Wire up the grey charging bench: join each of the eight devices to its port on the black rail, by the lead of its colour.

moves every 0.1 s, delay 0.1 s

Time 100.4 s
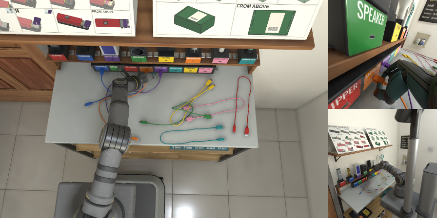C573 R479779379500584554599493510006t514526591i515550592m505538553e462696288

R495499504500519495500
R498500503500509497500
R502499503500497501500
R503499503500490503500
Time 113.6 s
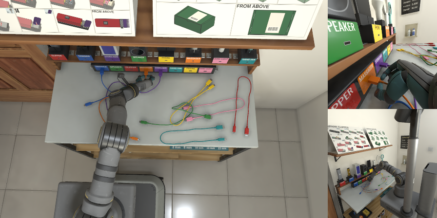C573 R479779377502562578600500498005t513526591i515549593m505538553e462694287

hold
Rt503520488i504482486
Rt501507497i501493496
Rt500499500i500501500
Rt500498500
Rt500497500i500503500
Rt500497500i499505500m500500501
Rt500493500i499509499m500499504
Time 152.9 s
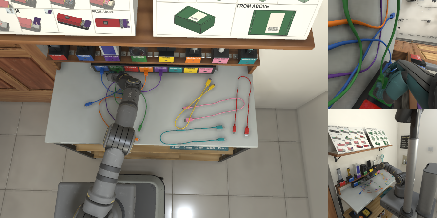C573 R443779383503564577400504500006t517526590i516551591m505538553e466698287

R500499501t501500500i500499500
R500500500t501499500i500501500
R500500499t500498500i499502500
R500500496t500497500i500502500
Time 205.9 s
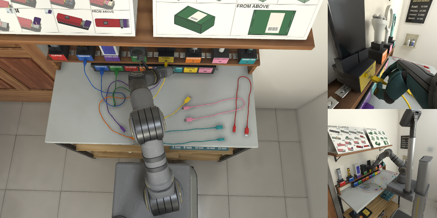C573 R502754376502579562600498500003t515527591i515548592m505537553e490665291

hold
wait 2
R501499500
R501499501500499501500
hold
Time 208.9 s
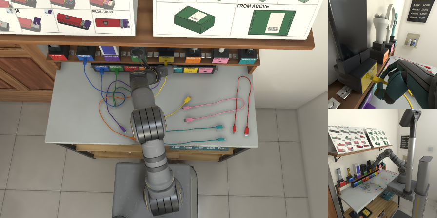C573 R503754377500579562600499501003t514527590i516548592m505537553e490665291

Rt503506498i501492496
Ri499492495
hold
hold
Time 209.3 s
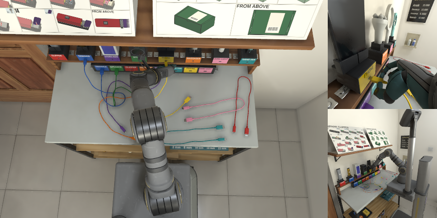C573 R503754377500579562600499501003t516527591i516548592m505537553e490665290

Rt501507497i501493496
hold
hold
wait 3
R500501500500497498500
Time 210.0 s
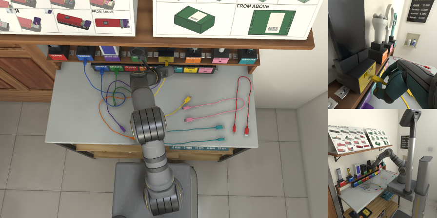C573 R503754377500579562600499501003t516527591i515548592m505537553e490665290

R499501499499494497500
R499501499499494498500
hold
hold
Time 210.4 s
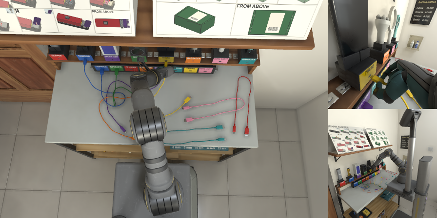C573 R502754376498579561600496507003t516527591i515548592m505537553e490664290

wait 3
R501499501500499501500
R501499502
R501500502
R500500503
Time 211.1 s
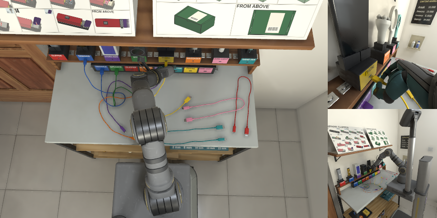C573 R503754377497579561600497508003t516527591i515548592m505537553e491664290

R500500503t499507496
R501499504
R501500504t500508496
Rt501510496i502491495
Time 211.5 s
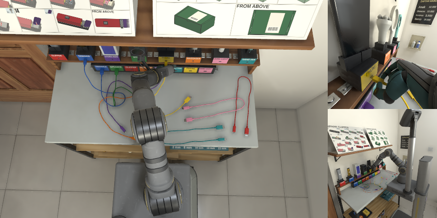C573 R503754378497579561600497508004t515526590i515548592m505537553e491665290

Rt501511495i502490494
Rt502513494i503489493
Rt502514493i503487492
Rt502516492i503486491
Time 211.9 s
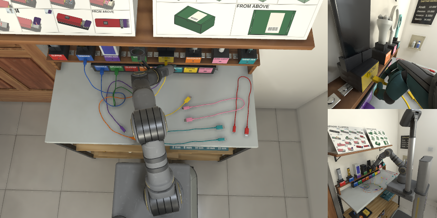C573 R503754378497579561600497508003t515527590i515548592m505537553e491665290

hold
R500500502t503522487i504481485
Rt504523485i505479483
Rt504524484i505478482
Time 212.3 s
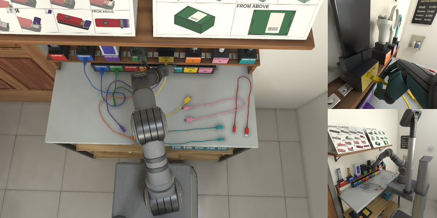C573 R503754378497579561600497508003t515527590i516548592m505537553e491665290

hold
R501500503500496501500
R503500505500488503500
R504501505500486503500
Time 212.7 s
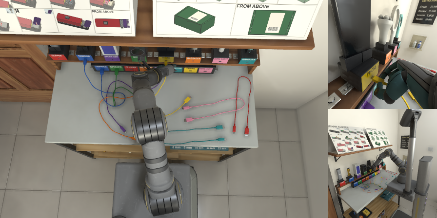C573 R503754378493579561599498514003t515527591i515548592m505537553e492664290

R502500505500491502500
R498500505500505499500
R493499505500522495500
R491501504500527494500
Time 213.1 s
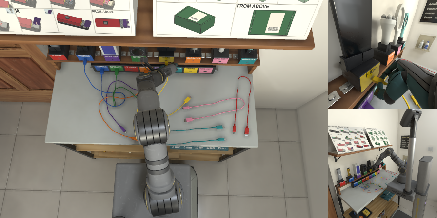C573 R503753378496579561599497510003t513528590i515549592m505537553e491665290

R492502504499518497500
R499502504500499501500
R506500505501478505500
R507500504500472506500
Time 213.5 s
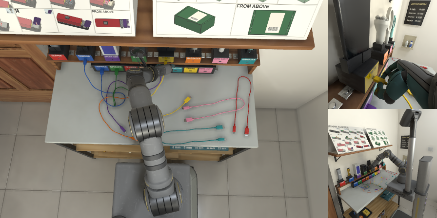C573 R502754379499579562600497506003t514528590i515548592m505537553e490666291

R504500502499481504500
R499501503500501500500
R494500503500522495500
R492500503500527494500
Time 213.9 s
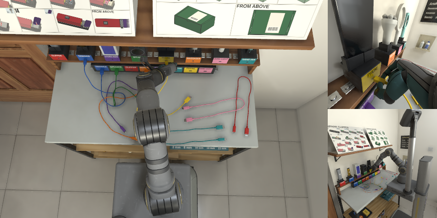C573 R503754379496579561599497510003t514528591i515548592m505537553e491665291

R494501503499518496500
R500501504500499501500
R505500504500478505500
R506499503500472506500
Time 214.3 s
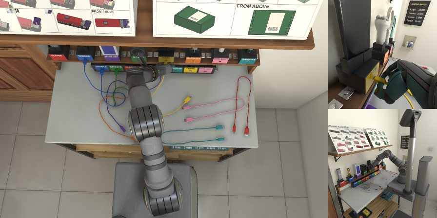C573 R503754379499579561600496506002t514528590i515548592m505537553e490666292

R504500502500481504500
R499501503500501500500
R494500504500522496500
R492500503499527495500
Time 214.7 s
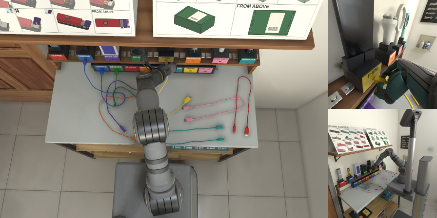C573 R503754379496579561599497510002t514528590i515548592m505537553e491665291

R494501503499518496500
R498501503500503499500
R502500504500490502500
R503500504500486503500
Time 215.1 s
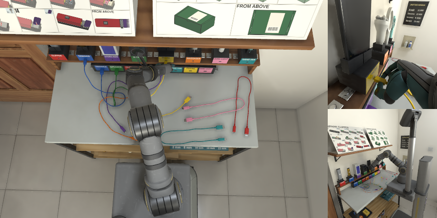C573 R502754379504579561600495500002t514528590i515548592m505537553e489668293

hold
R500500503
R499500503500499501500
hold
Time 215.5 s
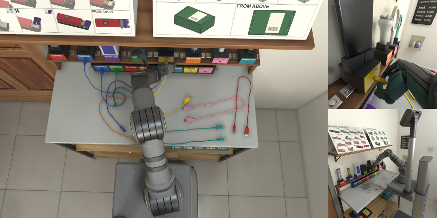C573 R503754379498579561600497508002t514528590i515548592m505537553e490666291

hold
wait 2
Rt503523484
R500499504500498500500
R501500505500490502500
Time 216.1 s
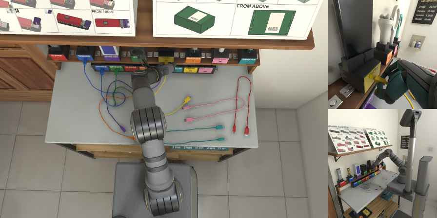C573 R503754379497579561600497508002t514528590i515548592m505537553e490666291

R502500505500483504500
R501501504500485504500
R499500504500495501500
R495500505500516496500
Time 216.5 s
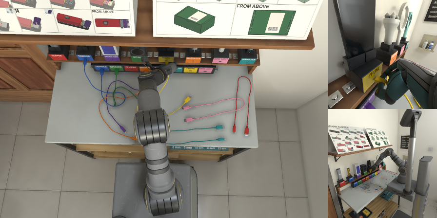C573 R503754380485579560597500523002t513528590i515548592m505537553e492663289

R491500505500533493500
R491501504499529495500
R494502504499511498500
R501500505500485503500
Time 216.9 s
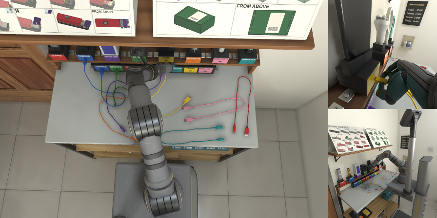C573 R502754380509579560600494492002t511529590i515549592m505537553e488670294

R505500505501467507500
R504500504500470507500
R499500502499487503500
R494499503500514497500
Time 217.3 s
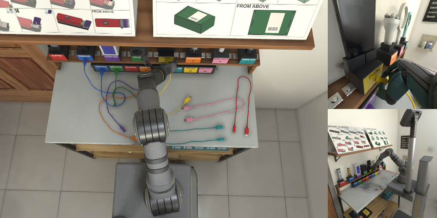C573 R504754381486579560597500523001t511529589i515549593m505537553e492664290

R490500503500532493500
R490501503499529494500
R494501503499511498500
R500499504500485503500
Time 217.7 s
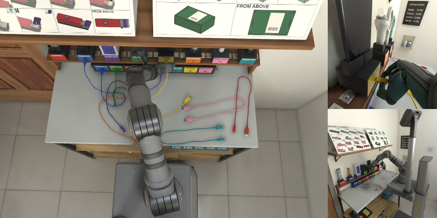C573 R503754380509579560600494492001t510530589i515549593m505537553e487670294

R504499504501467507500
R502499503500470506500
R499500503499487503500
R495499504500514497500
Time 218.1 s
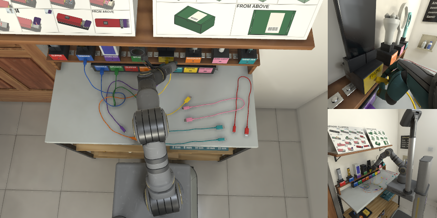C573 R503754381486579560597500523001t510530589i515549593m505537553e492664290

R491500504500532493500
R491500503499529494500
R493500503499513498500
R498500503500494501500
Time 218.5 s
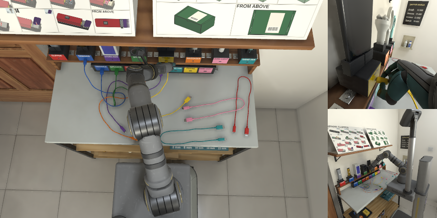C573 R503754381510579560599494492001t510530589i515549593m505537553e487670295

R500499504500483503500
R500499503500485503500
hold
hold
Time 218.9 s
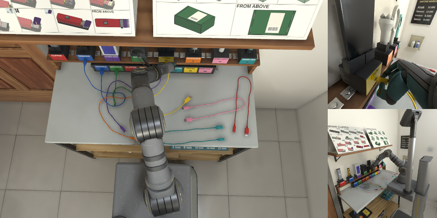C573 R503754381498579561600497507001t510530589i515549593m505537553e489667292

hold
hold
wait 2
R499500502t504512494i503486492
R500499500t500500499i500499500
